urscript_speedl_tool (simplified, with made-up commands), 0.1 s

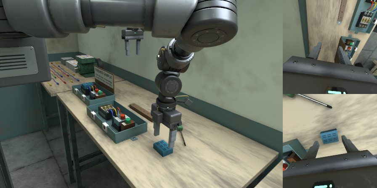R 88 397 579, 0 100 0, 52 0 -85, 75. L -45 170 1053, 0 100 0, -85 0 -53, 54. Camera 1272, 1 36 93, 100 -2 0

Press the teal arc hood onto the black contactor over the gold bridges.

right: speedl(in_tool([0.002, 0.001, 0.063, 0.00, 0.00, 0.00]), a=5)
right: rq_move(82)
left: speedl(in_tool([0.000, 0.000, 0.000, 0.00, 0.00, 0.00]), a=5)
left: rq_move(130)
